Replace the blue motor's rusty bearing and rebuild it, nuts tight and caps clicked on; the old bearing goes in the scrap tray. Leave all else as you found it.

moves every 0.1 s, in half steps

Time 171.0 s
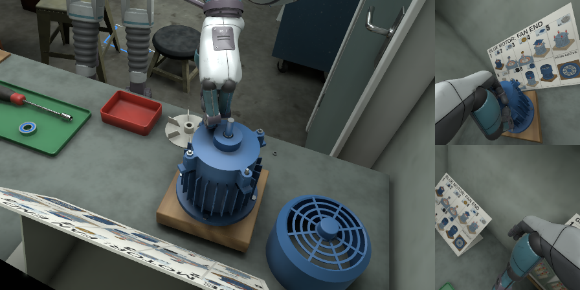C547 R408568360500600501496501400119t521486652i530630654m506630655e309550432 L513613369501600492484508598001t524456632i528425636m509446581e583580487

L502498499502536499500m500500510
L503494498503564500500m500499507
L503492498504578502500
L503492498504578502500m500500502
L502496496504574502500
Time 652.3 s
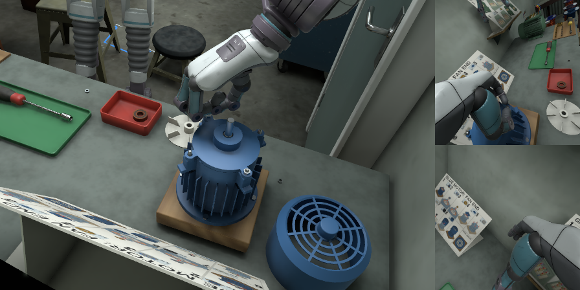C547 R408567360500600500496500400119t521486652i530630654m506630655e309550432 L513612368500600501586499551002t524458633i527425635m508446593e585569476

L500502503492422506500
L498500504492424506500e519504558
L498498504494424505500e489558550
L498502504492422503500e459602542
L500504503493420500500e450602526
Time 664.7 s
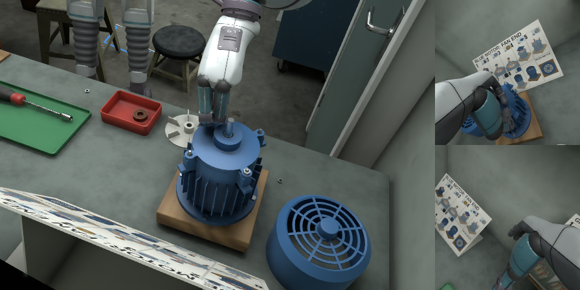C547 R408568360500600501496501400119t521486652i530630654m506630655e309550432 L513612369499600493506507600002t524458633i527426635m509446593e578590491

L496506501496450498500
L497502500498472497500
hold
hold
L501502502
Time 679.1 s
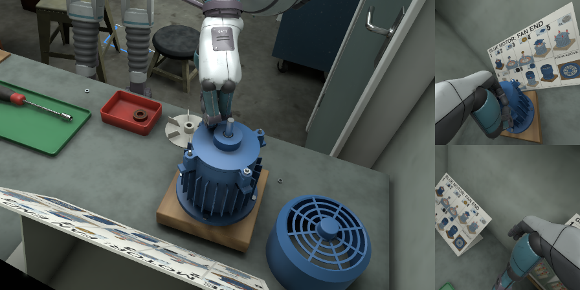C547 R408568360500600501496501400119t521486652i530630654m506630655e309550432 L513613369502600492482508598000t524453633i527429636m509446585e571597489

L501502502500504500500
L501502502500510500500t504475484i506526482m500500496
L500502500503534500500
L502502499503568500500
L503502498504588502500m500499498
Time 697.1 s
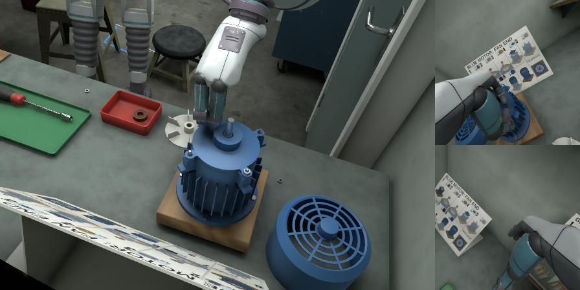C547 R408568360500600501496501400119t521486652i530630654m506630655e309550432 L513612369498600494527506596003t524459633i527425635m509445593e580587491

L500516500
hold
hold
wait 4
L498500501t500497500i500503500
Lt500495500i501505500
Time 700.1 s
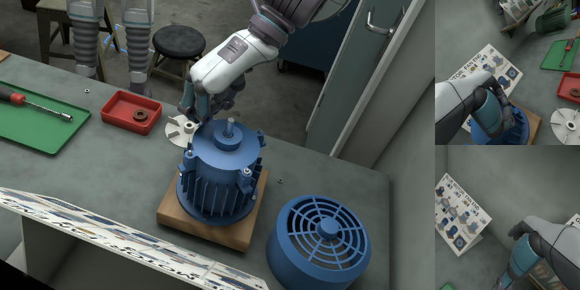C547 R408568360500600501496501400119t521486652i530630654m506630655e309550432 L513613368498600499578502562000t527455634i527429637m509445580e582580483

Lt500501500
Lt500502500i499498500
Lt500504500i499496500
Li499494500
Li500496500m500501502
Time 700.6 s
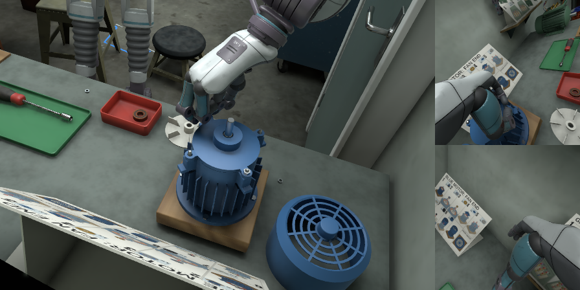C547 R408568360500600501496501400119t521486652i530630654m506630655e309550432 L513614369498600499578502562003t527458634i526425636m509445580e582580483

Lt499501500i500499500m500501506
Lt498500499i500501499m500501508
Li500502499m500500508
L502498499t498499500m500500507
L504484499
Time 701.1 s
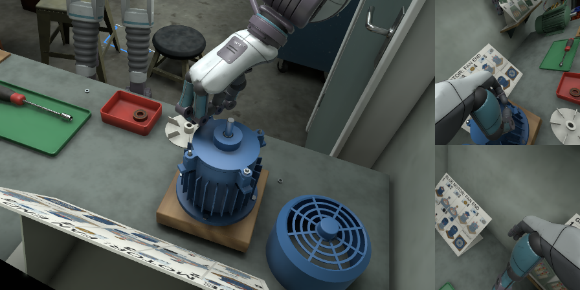C547 R408568360500600501496501400119t521486652i530630654m506630655e309550432 L513613369498600499578502562003t525459633i526425636m509446590e582580483

L510468497m500500503
L515460494
L520462493
L514476495
L505492496
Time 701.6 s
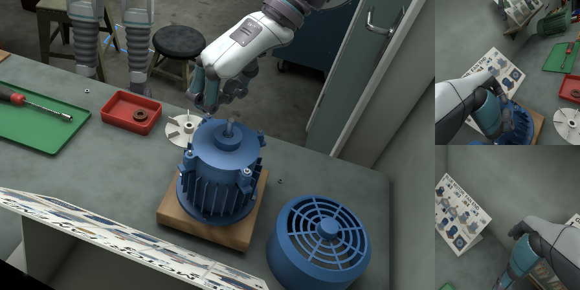C547 R408568360500600501496501400119t521486652i530630654m506630655e309550432 L517605367498600499578502562002t524458634i526425636m509446592e583576482

hold
hold
hold
hold
hold
L518488502500494500500t500501500i500499500
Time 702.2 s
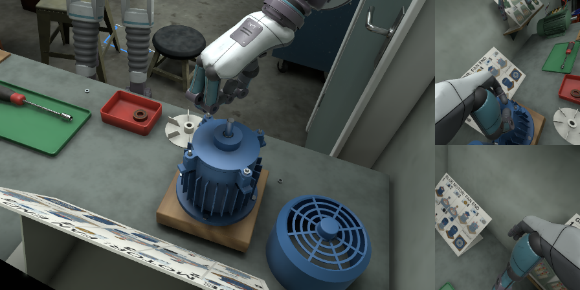C547 R408568360500600501496501400119t521486652i530630654m506630655e309550432 L517605367498600499578502562002t524458634i526425636m509446592e583576482

L540478504502488499500
L566480506502478499500
L586494510500468500500
L597510511499460498500
L597528511499454498500
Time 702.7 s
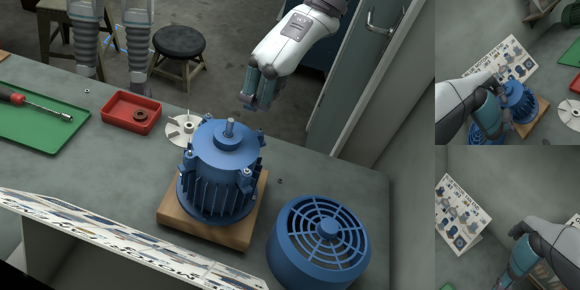C547 R408568360500600501496501400119t521486652i530630654m506630655e309550432 L538603369499600499558501582004t524459634i526424636m509446593e591568493

L589548510500450500500e523480562
L579566510502448499500
L565582508500448497500
L552588504500448497500
L538598505500448497500
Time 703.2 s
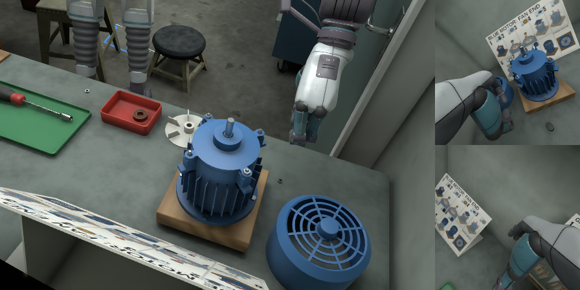C547 R408568360500600501496501400119t521486652i530630654m506630655e309550432 L556623371499600500513500599004t524459634i526424636m509446593e594568506

L528602505500452497500
L518604504500458497500
L511598502498464497500
L504582502498474497500
L500560500500482497500
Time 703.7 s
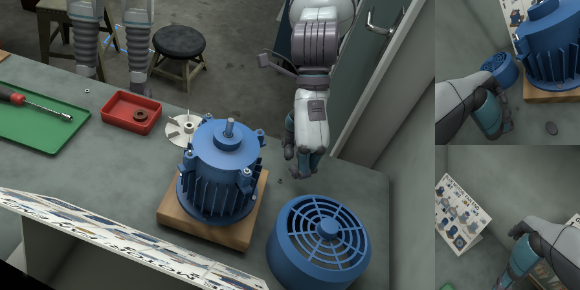C547 R408568360500600501496501400119t521486652i530630654m506630655e309550432 L560647372499600500480500598004t524459634i526424636m509446593e585585509

L499532498
hold
L497500500499500498500
hold
hold
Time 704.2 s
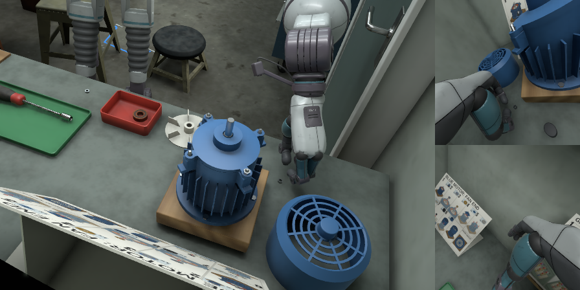C547 R408568360500600501496501400119t521486652i530630654m506630655e309550432 L560649372500600500478500598004t524459634i526424636m509446593e583589509

hold
hold
L494512495500508500500
L486522491500514500500
L485530489500514500500
L487532489500510500500
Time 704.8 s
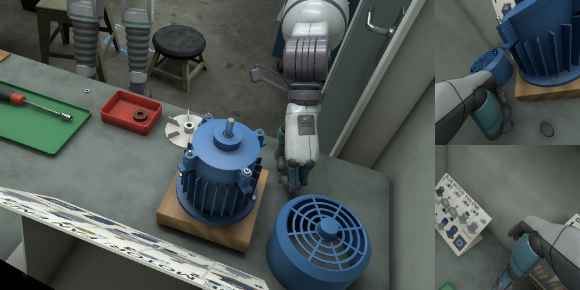C547 R408568360500600501496501400119t521486652i530630654m506630655e309550432 L557655370500600500487500599004t524459634i526424636m509446593e582590507

L494526495500506500500
L499518498
hold
L498504501
hold
hold
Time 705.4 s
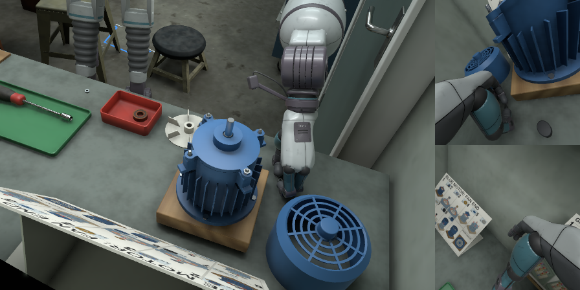C547 R408568360500600501496501400119t521486652i530630654m506630655e309550432 L557658369500600500488500599004t524459634i527424635m509446593e580591507

hold
L500504500
L500506500
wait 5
L500504500t500496500i500503501
L502502499t500495500i500504501
Lt500495500
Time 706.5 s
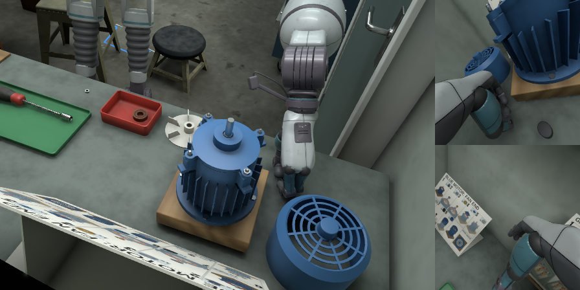C547 R408568360500600501496501400119t521486652i530630654m506630655e309550432 L557658369500600500488500599000t524455633i527428635m509446593e580591506

L501504502t500496500i501505501
Lt500497500i501505501
Lt500501499i500501500
Lt500498498i500501498m500500498
Li500502498m500501496
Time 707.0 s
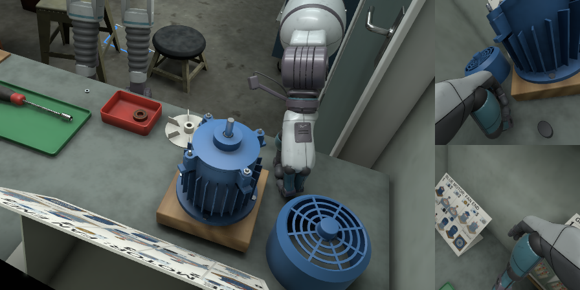C547 R408568360500600501496501400119t521486652i530630654m506630655e309550432 L557658369500600500488500599000t524455633i527429635m509446592e580591506

Lt500496499
Lm500500496
Lm500500496
Lm500500496
L500502500m500500496
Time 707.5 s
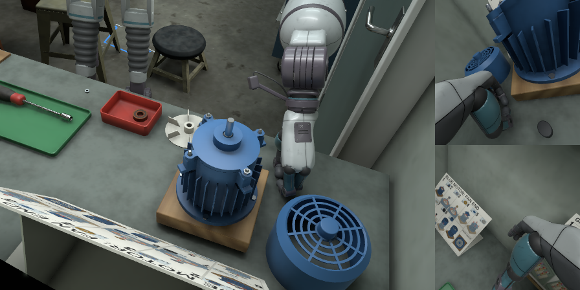C547 R408568360500600501496501400119t521486652i530630654m506630655e309550432 L557658369500600500488500599000t524454633i527429635m509447585e580591506

L500498500
L500490500t501497498m500499497
L500480500
L500468500
L500448500500496500500
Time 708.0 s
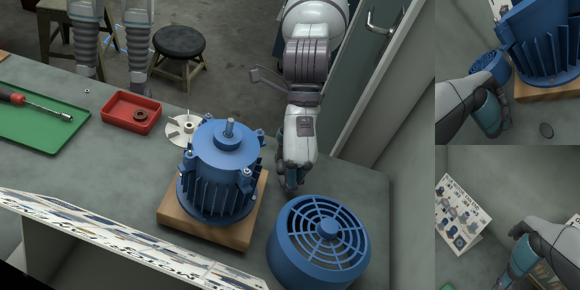C547 R408568360500600501496501400119t521486652i530630654m506630655e309550432 L557652369500600500488500599000t524454633i527429635m509446582e582590507

L499426498500490500500
L492412496500486500500
L486406495501482502500
L481402494501478502500
L474402492500478500500i501504498m500499499
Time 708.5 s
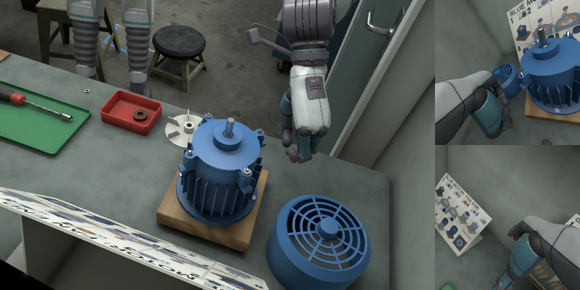C547 R408568360500600501496501400119t521486652i530630654m506630655e309550432 L554628368499600499472500596000t524454633i527429635m509445581e584585504

L462406488502478499500
L455412486502478499500
L447428484502480499500
L443448482502486499500
L452474485502490499500
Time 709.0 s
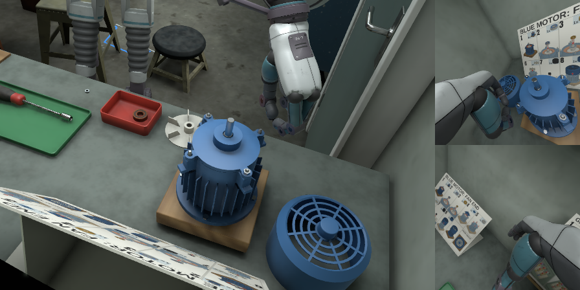C547 R408568360500600501496501400119t521486652i530630654m506630655e309550432 L541608364500600499456500590000t524454633i527429635m509445581e579588490

L466494490
L484504494500498500500
hold
L500502500
hold
hold
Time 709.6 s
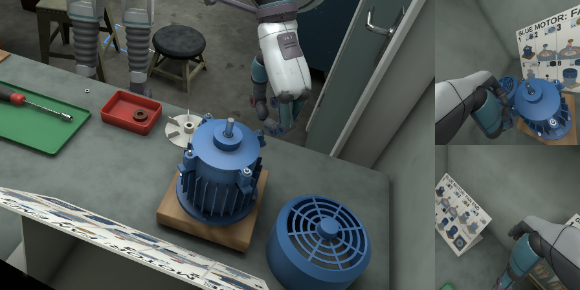C547 R408568360500600501496501400119t521486652i530630654m506630655e309550432 L538609364500600500454500589000t524454633i527429635m509445581e576590486

hold
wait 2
L494500495
L490504490
L490508490
L493510493
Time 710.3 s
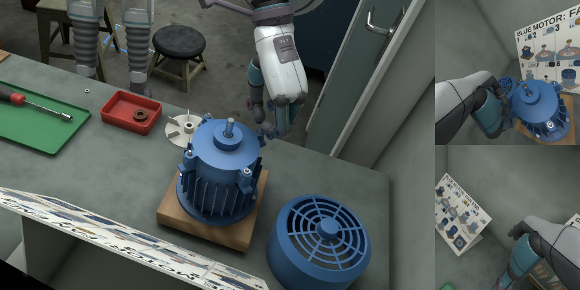C547 R408568360500600501496501400119t521486652i530630654m506630655e309550432 L536610362500600500454500589000t524454633i527429635m509445581e575591484

hold
L500502500
hold
hold
hold
hold
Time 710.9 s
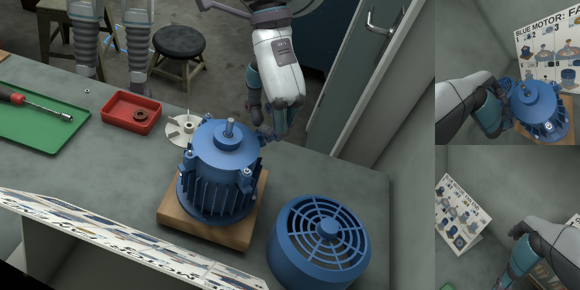C547 R408568360500600501496501400119t521486652i530630654m506630655e309550432 L536611362500600500454500589000t524454633i527429635m509445581e574591484

L500502500
hold
L499504498
L500504497
hold
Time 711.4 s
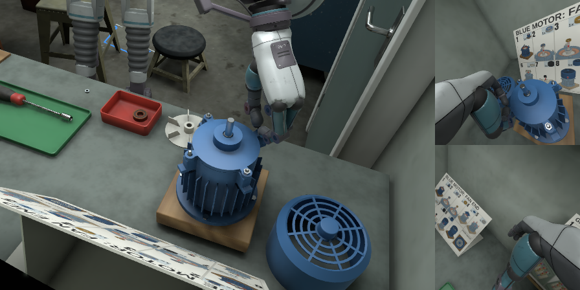C547 R408568360500600501496501400119t521486652i530630654m506630655e309550432 L536611361500600500454500589000t524454633i527429635m509445581e574592484

L503500500
L504500502
L502502503
L498502504
L497502502
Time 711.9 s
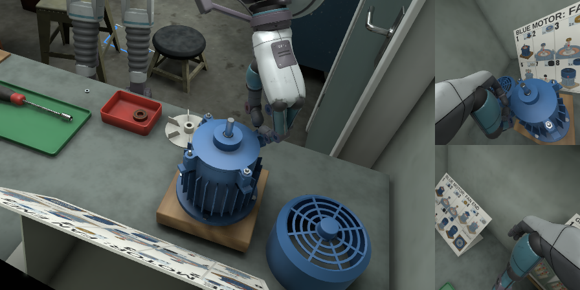C547 R408568360500600501496501400119t521486652i530630654m506630655e309550432 L536611362500600500454500589000t524454633i527429635m509445581e574592484

L497502500
L496502498
L498500497
L499500496
L502500496
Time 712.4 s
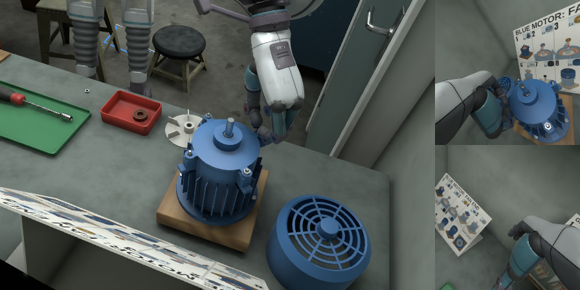C547 R408568360500600501496501400119t521486652i530630654m506630655e309550432 L535612361500600500454500589000t524455633i527430635m509445581e574592484

L504502499
hold
L504502502
L502500503
L500500503t501496499
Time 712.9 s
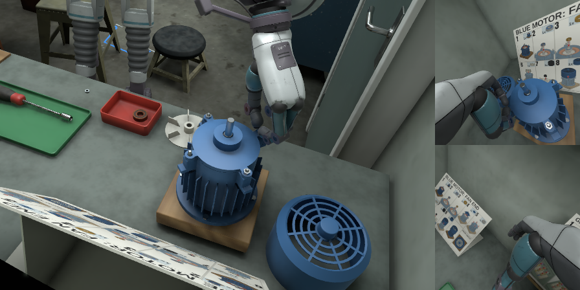C547 R408568360500600501496501400119t521486652i530630654m506630655e309550432 L536612362500600500454500589000t525455633i528430635m509445581e574592484

L497502502
L496502501
hold
L496502498
L498504497
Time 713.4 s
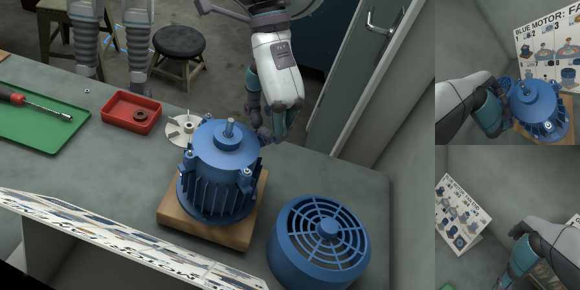C547 R408568360500600501496501400119t521486652i530630654m506630655e309550432 L536612362500600500454500589000t524454633i527429635m509445581e574592484

L500504497
L502504499
hold
L500504500
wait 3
L501504502500506500500
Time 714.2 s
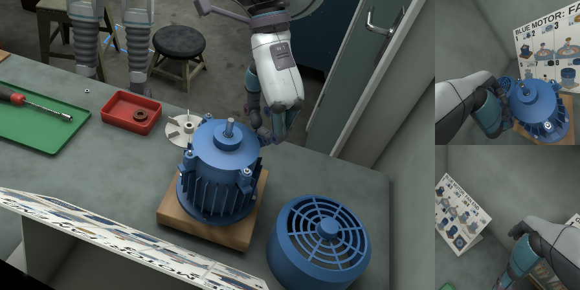C547 R408568360500600501496501400119t521486652i530630654m506630655e309550432 L536612362500600500455500589000t524455634i528430635m509445581e574592484

L500504503500516500500
L500504503497542500500
L501504502494566499500
L504502502493576500500
L503502500494576502500
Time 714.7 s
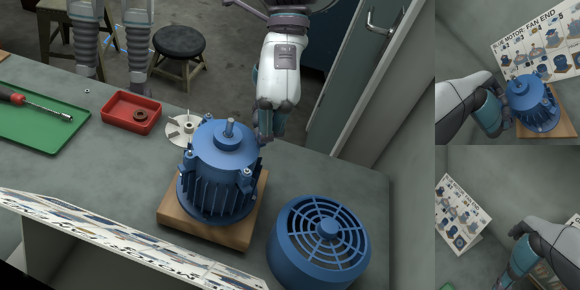C547 R408568360500600501496501400119t521486652i530630654m506630655e309550432 L535613362501600496504504600000t526454633i527429635m509445581e582584491

L504502499495576504500
L503502498494574505500
L503500498495570506500
L503500498496566505500
L502500496498552504500
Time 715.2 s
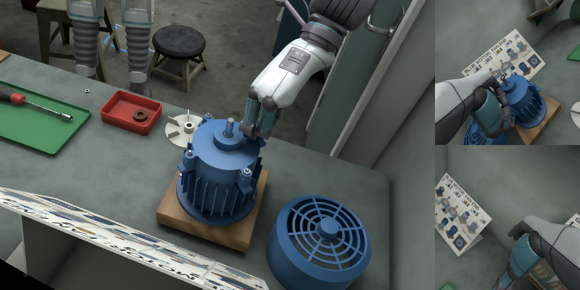C547 R408568360500600501496501400119t521486652i530630654m506630655e309550432 L536613361496600494563508577000t526454634i527429635m509445581e587575491

L500500497500536503500
L500500497500518503500
L500500497500506500500
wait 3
Lt499498499i500502499
Lt500499500i500499500
Lt500501500
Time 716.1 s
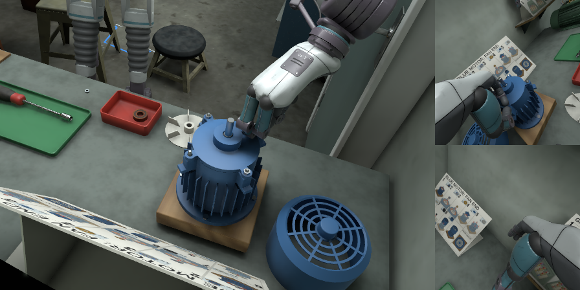C547 R408568360500600501496501400119t521486652i530630654m506630655e309550432 L536612361494600494571508570000t526455634i527430635m509445581e586575488

L500502500
Lt500502500i500498500
Lt500502500
Lt500503500i499497500
Lt500502500i499497500
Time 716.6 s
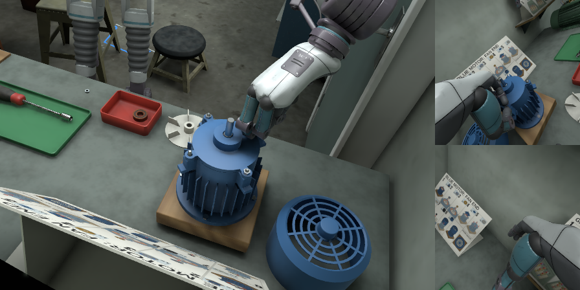C547 R408568360500600501496501400119t521486652i530630654m506630655e309550432 L536613361494600494571508570001t526458634i527428635m509445581e586575488

Lt500501500i499497501
hold
Li500498501
hold
Li500498500
hold
L499498498500496500500
L499494498500490500500i500498501
L498492501502474499500e501506514
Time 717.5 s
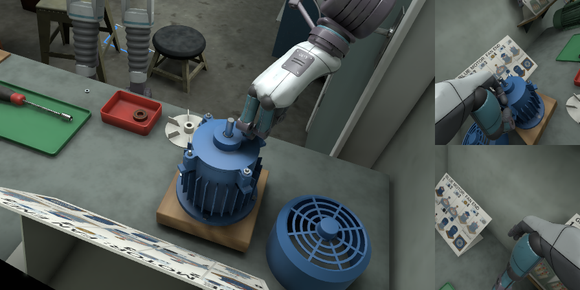C547 R408568360500600501496501400119t521486652i530630654m506630655e309550432 L536612361494600494569509572003t526459634i527425635m509445581e586575489

L500494503503448498500e503508525
L500494503503430498500t499500500i500501500m500501505
L500496503503424498500m500501508e497514517
L500496500503422498500t499499499m500501509
L498500501505420496500m500500507
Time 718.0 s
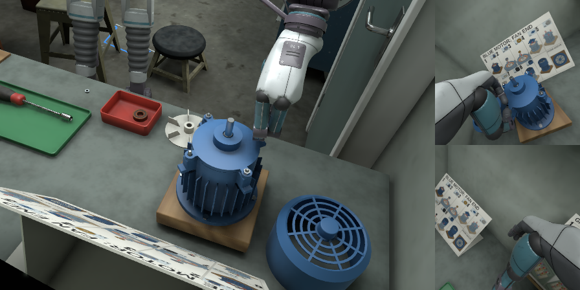C547 R408568360500600501496501400119t521486652i530630654m506630655e309550432 L536611362498600496515504599002t525459634i527425635m509446588e586579493

L497500500508410497500
L497500500509396499500
L497498500509386499500m500500501
L497500500510384500500
L494500499507408500500
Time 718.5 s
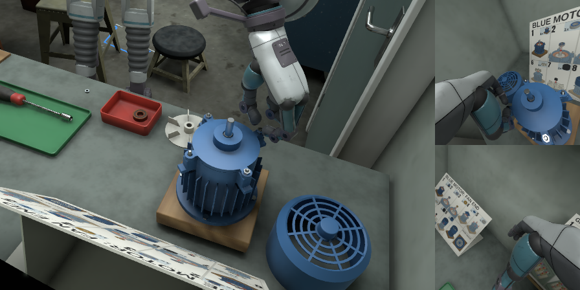C547 R408568360500600501496501400119t521486652i530630654m506630655e309550432 L536611362495600501427496568002t525458633i527426635m509446592e567596477

L494500499506444498500
L498500501505464496500e474502464
L497500500503472498500e521456468
L496502498503472500500e564402466
L503502500503470500500e573382465
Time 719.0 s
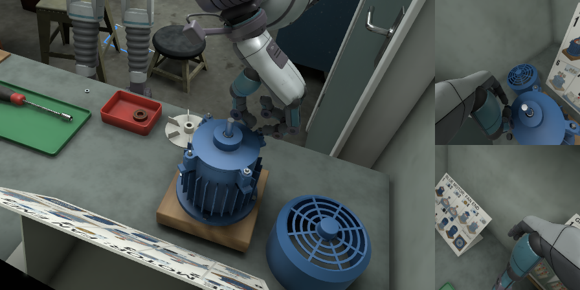C547 R408568360500600501496501400119t521486652i530630654m506630655e309550432 L534611362495600501407495535001t525458633i527426635m509446592e566589467

L506502501502466503500e559386462
L503504500502468503500e540406466
L503500500501482502500
hold
hold
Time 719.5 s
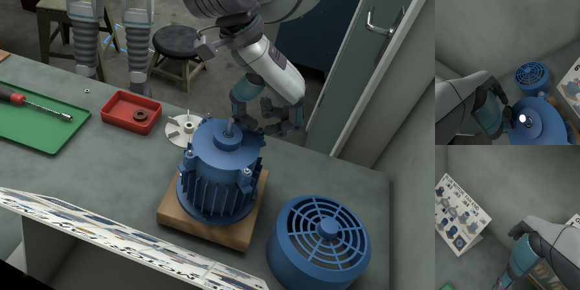C547 R408568360500600501496501400119t521486652i530630654m506630655e309550432 L535612362494600501401494515001t525458633i527426635m509446592e575571460

L500498500501500502500
hold
hold
hold
hold
L502502499i500501500
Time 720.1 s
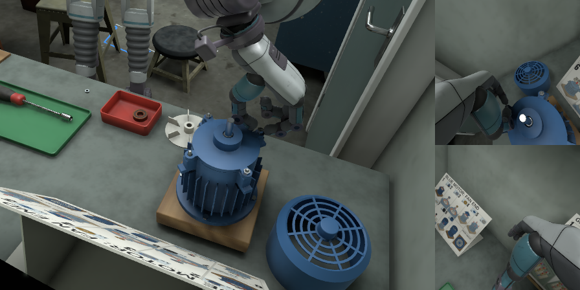C547 R408568360500600501496501400119t521486652i530630654m506630655e309550432 L535612362493600501401493515001t525458633i527426635m509446592e575571460

L503504498t499496500i500504500e504492499
L502504499i500505500e507486500
Lt500496500i501505500e507484500
Lt500496500i500501500
Lt500501500i500501499e507486500
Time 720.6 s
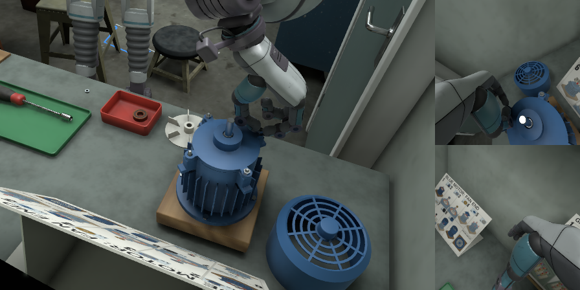C547 R408568360500600501496501400119t521486652i530630654m506630655e309550432 L535612362493600501401493515000t524454633i527429636m509446592e576569460

Lt500499499i500503498m500500499
Lt501499498i501505497m500500496
Li501505498
L500500500500502500500m500500496
L498500501500506500500m500500496
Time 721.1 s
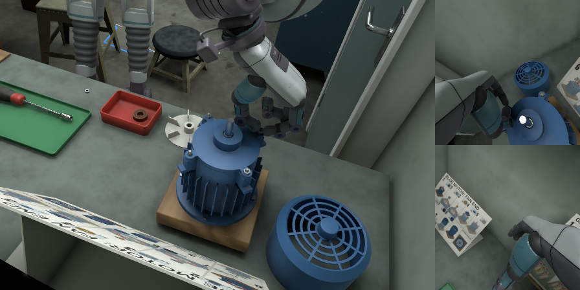C547 R408568360500600501496501400119t521486652i530630654m506630655e309550432 L536613362493600501401493516000t524455633i527430636m509446588e577567460

L497500500500516500500t500497499m500500496
L497500500499546498500m500500496
L498500501498578497500m500500496
L501500502495592496500
L501500502494594495500m500499498
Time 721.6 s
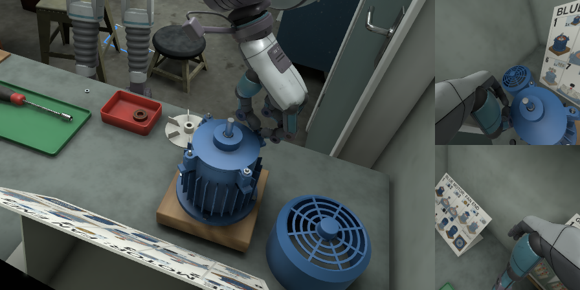C547 R408568360500600501496501400119t521486652i530630654m506630655e309550432 L536613362497600503421496562000t524455633i527429636m509446582e585560470

L501500502492594496500
L501498502492594499500
L501498502491590501500
L501498502492586503500
L501498502494576505500
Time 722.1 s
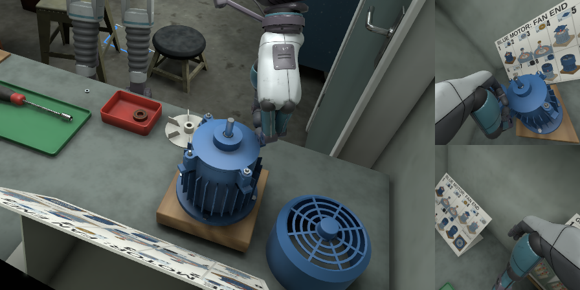C547 R408568360500600501496501400119t521486652i530630654m506630655e309550432 L536613362502600498495502600000t524454633i527429636m509445581e596547486

L501500502494566505500
L502500499494560505500
L502500499495558504500
L502498499498556504500
L502500499498554504500
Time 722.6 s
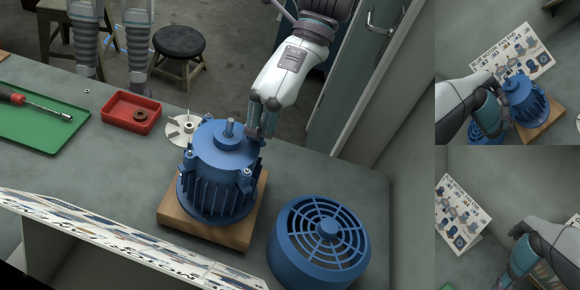C547 R408568360500600501496501400119t521486652i530630654m506630655e309550432 L535613362497600494550506587000t524455633i527429636m509445581e598543489

L500498497498546504500
L499498498500538503500
L499498498500522503500
L500500500500508500500e499498496
L500500500i501502498e500494497
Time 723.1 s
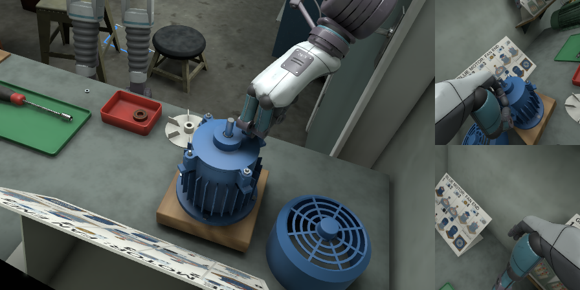C547 R408568360500600501496501400119t521486652i530630654m506630655e309550432 L535612361494600494571509569000t524455633i527430636m509445581e596546486

Lt500498499i500502499m500500501
Lt501498499m500501502
Lm500501503
hold
hold
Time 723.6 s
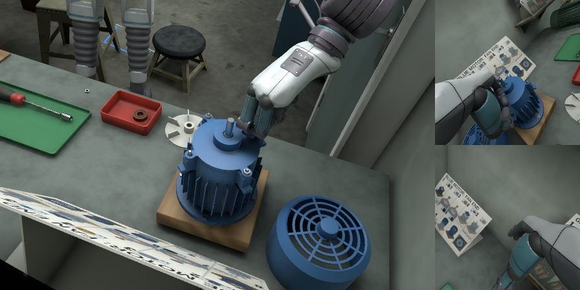C547 R408568360500600501496501400119t521486652i530630654m506630655e309550432 L535612361494600494571508569000t524455633i527430636m509446584e596545485

L501500502t500499499i500501499
L504502502500498500500t500499500i500501500m500500499
L504502502500492500500t500501500i500499500
L503502500500484500500
L503500500502468499500t500502500i500499500
L503496500502454499500t500502500i500498500
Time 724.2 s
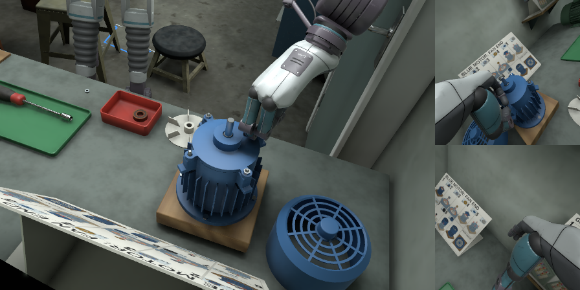C547 R408568360500600501496501400119t521486652i530630654m506630655e309550432 L536613361495600494561507579000t524456633i527428636m509446583e597544487

L500494503502448499500t500502500i500498500
L498494504502444499500m500500501
L498496501503442498500i499498500m500500503
L499498498503440498500m500500505
L499500498503440498500m500500506
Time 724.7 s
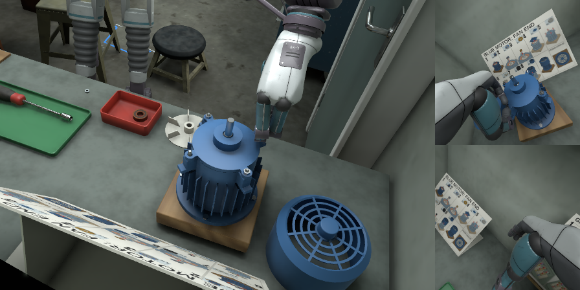C547 R408568360500600501496501400119t521486652i530630654m506630655e309550432 L536612362498600496514504599002t524458633i527426636m509446586e598543489

L499498498503432498500m500500506
L497498500506418498500
L497500500509404499500
L496500498508392501500i500500499m499500501
L498498497508388501500
